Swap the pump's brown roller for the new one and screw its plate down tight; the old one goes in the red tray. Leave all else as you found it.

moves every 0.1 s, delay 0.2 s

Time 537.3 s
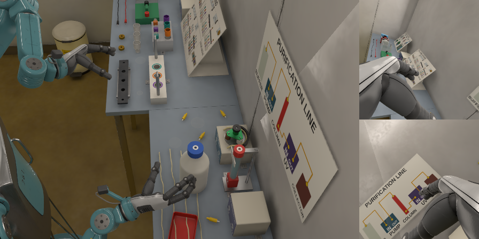C551 R497710377552485584580472446096t515488623i521606624m504606625e416754296 L448679452592538503504498400096t515512623i521394624m504394625e378652489

hold
R500497500e491503509 L500497500
R499491500e478504524 L499491500e502501502
R499483500e470498534 L499483500e503499503
R499476500e473490535 L499477500e502493502
R500472500e480485531 L500472500e499487501
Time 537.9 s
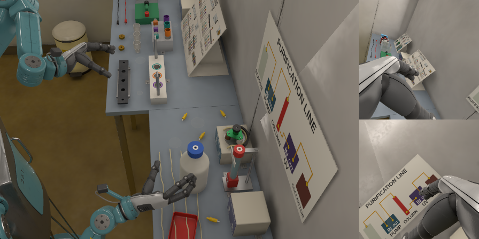C551 R497707377552486584580473447096t515488623i521606624m504606625e412755300 L448676452592538503504498400096t515512623i521394624m504394625e378652489

R500474499e486483524 L500474500e499486500
R500478500e489481518 L500478500e499486500
R500480500e489480516 L500480500e500486500
R501479500e490479516 L500478500e500485500
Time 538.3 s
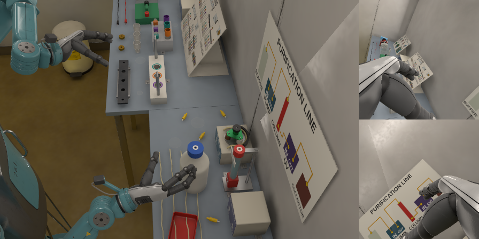C551 R497696377552485584580472447096t515488623i521606624m504606625e403749313 L448665452592538503504498400096t515512623i521394624m504394625e378648489

R500479500e491478516 L501479500e500486500
R500481500e490478516 L501481500e501487500
R500487500e488479515 L501487500e501490501
R501494500e491488513 Le502498501
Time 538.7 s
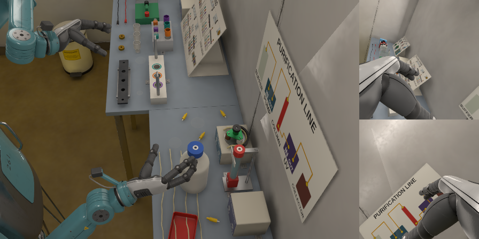C551 R497687377552485584580472446096t515488623i521606624m504606625e399740319 L448656452592538503504498400096t515512623i521394624m504394625e378642489

Re496496508
hold
R500499500
hold
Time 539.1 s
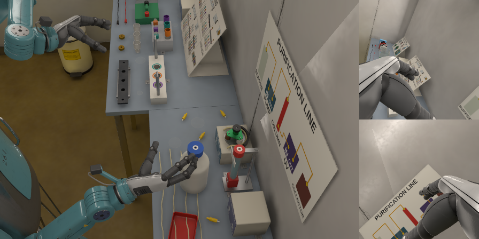C551 R497685377552486584580472446096t515488623i521606624m504606625e396735324 L448654452592538503504497400096t515512623i521394624m504394625e378640490

hold
R499503500496498498500t500505501i500495501m500494500
R498506499492496496500t500511501i500489501m500489500
R497510497488495494500t500511501i500488501m500488500
R495512496485494493500t500513500i500488500m500488500
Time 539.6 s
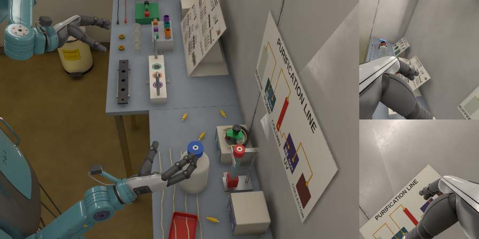C551 R497686377551487585580471448096t515489623i521605625m504605625e396735323 L448654452592538503504497400096t515512623i521394624m504394625e378640489

R495513496483493493500t500512500i500489500m500488500
R495514497482493493500t500512500i500489500m500488500
R495514497483493492500t500513500i500489500m500488500
R495513497483492492500t500512500i500489500m500488500
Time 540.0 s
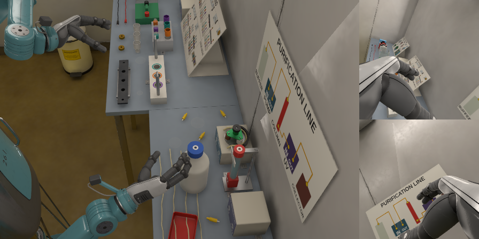C551 R495691376543500590580454462070t515504624i521589626m504590625e402733305 L448654452592538503504498400096t515512623i521394624m504394625e378640489

R495513497483492492500t500510500i500490500m500489500
R495513497483493492500t500502500i500495500m500495500
R495513497483493492500t500502500i500496500m500497500
R494513498483493493500t500502500i500497500
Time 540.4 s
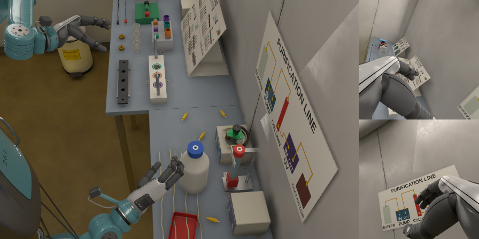C551 R492697375534519592577438484042t515518624i521575626m504575625e409726286 L448654452592538503504498400096t515512623i521394624m504394625e378640490

R494513498483493493500t501515497i500489497m500494498
R494513498483492492500t500501500i500499500m500499500
R495513498482492492500t500499500i500502500
R495513498483493492500i500506501
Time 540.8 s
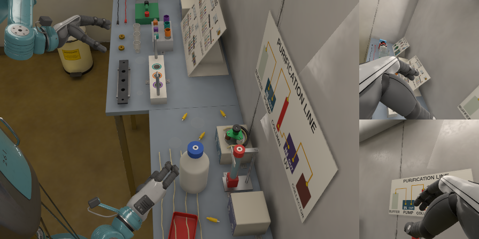C551 R490703374528537588570429508033t515523624i521569625m504571625e416716273 L448654452592538503504498400096t515512623i521394624m504394625e378640489

R495513498483493492500
R494513499483493493500
R494513499483493493500
R494513499483492492500
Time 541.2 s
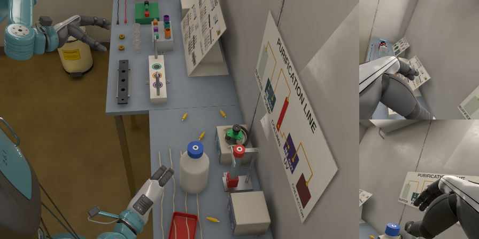C551 R487710372525555580558426533034t515522624i521572625m504571625e424703265 L448654452592538503504498400096t515512623i521394624m504394625e378640489

R494514499483492492500
R494514499483493492500
R493514499483493492500
R493513499482493493500
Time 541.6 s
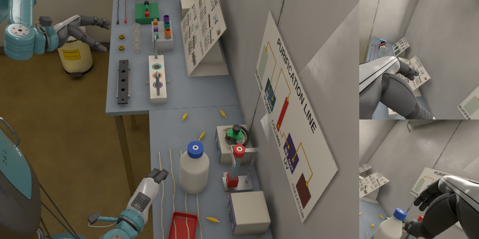C551 R485716372524571567545431557035t515522624i521572625m504571625e433690261 L448654452592538503504498400096t515512623i521394624m504394625e378640489

R494514498482493493500
R494514498483493493500
R493515498483492492500
R492515499483492492500
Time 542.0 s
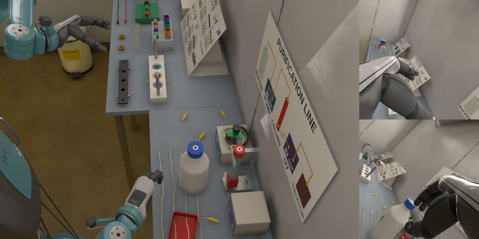C551 R483722371527582550532444576035t515522624i521572625m504571625e440678262 L448654452592538503504498400096t515512623i521394624m504394625e378640489

R492515499482493492500
R492515500482493493500
R493515500483492493500
R492515500483492492500
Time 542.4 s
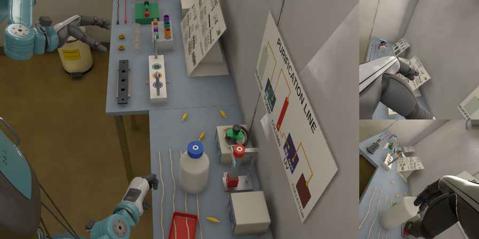C551 R480729369533589531517461591035t515522624i521572625m504571625e445674265 L448654452592538503504498400096t515512623i521394624m504394625e378640489

R493515499483493492500
R493515500483493492500e513502514
R494513500486494494500
R496509500489496495500
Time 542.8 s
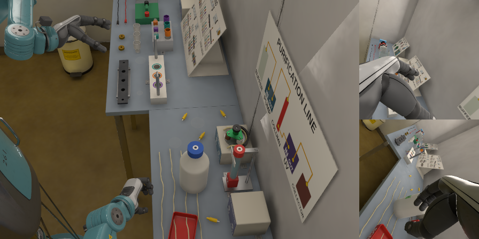C551 R477735368540590515505481598035t515522624i521572625m504571625e449674269 L448654452592538503504498400096t515512623i521394624m504394625e378640489

R498505499
R499502500498499499500
hold
hold
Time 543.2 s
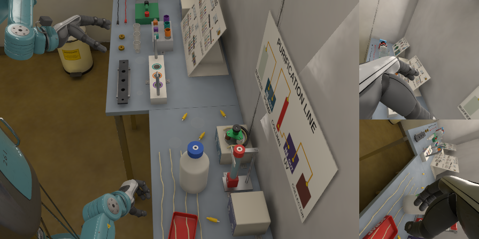C551 R476739368547588502497499600035t515522624i521572625m504571625e453675274 L448654452592538503504498400096t515512623i521394624m504394625e378640489

hold
R500499500
L500503500499501502500
L501508499498502504500
L501515498496503507500
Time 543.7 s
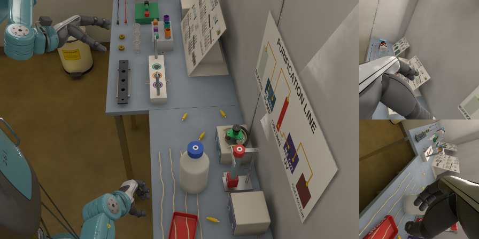C551 R475739367547588501497500600035t515522624i521572625m504571625e453675274 L448654452592538503504497400096t515512623i521394624m504394625e378640489

L501521496494503509500
L501527494491505512500
L500532491489507515500
L497537488487508517500
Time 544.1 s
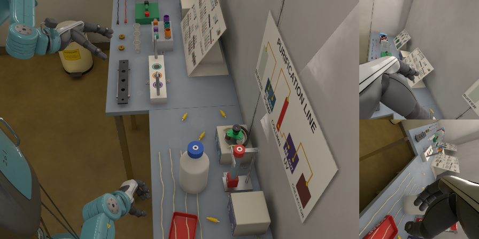C551 R475739368547588501497500600035t515522624i521572625m504571625e453675274 L449661450588548496500491400096t515512623i521394624m504394625e378642490

L494539484484509518500
L490540479481510519500
L486540475477510520500e492518507
L483537470474511521500e491519507
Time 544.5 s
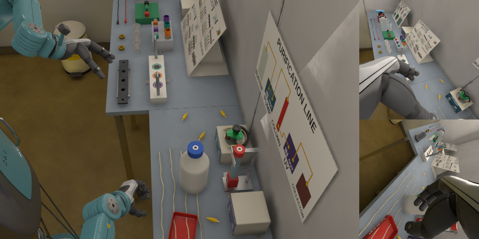C551 R475739367547588501497500600035t515522624i521572625m504571625e453675274 L447675445575563478494473404096t515512623i521394624m504394625e377649492

L480532466470511521500e489520507
L478524462466510519500
L477513461463508518500
L478502461460506517500
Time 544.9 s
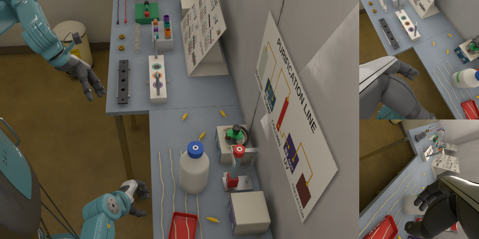C551 R476739367547588501497500600035t515522624i521572625m504571625e453675274 L438692429546564439495433426096t515512623i521394624m504394625e373657495

L482490464457503515500e482523505
L489478470455499514500e481521505
L498468480453494513500e479522504
L507461491452490512500e478523503
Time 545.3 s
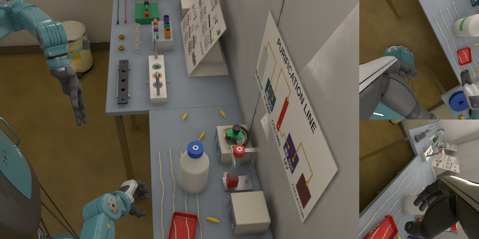C551 R475739367547588501497500600035t515522624i521572625m504571625e453675274 L430691414530533411508406468096t515512623i521394624m504394625e367667497

L515454501452486510500e479521502
L521449509453483510500e483519500
L527448519455480512500e486517499
L532454531456478514500e488515498
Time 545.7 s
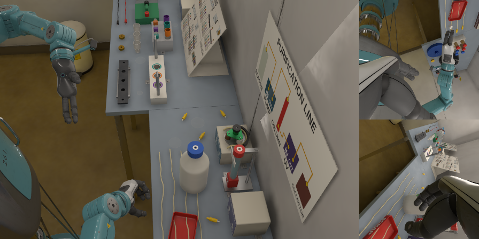C551 R475740368547588501497500600035t515522624i521572625m504571625e453675274 L434670409545470416523413544096t515512623i521394624m504394625e359676498

L536467542458476516500e488515498
L537482552461475519500e488514498
L536497557464475522500e488513498
L533513559467475525500
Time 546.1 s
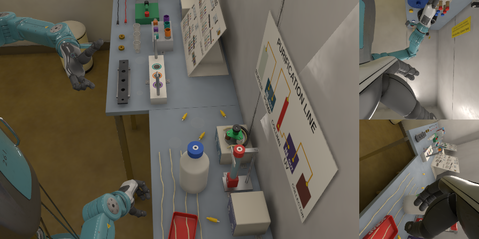C551 R475739367547588501497500600035t515522624i521572625m504571625e453675274 L448653425575444464514461591096t515512623i521394624m504394625e354682498

L527528558471477528500
L520541553473479530500
L512550546475481532500e488509497
L504557537478484532500e489510497
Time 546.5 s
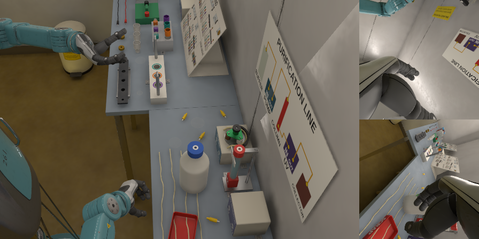C551 R475739367547588501497500600035t515522624i521572625m504571625e453675274 L461659448594467510490501599096t515512623i521394624m504394625e349687497

L496560528480488533500e489509497
L489560520482491532500e489508497
L482556512483494531500e490506497
L477553505485496529500e490505498
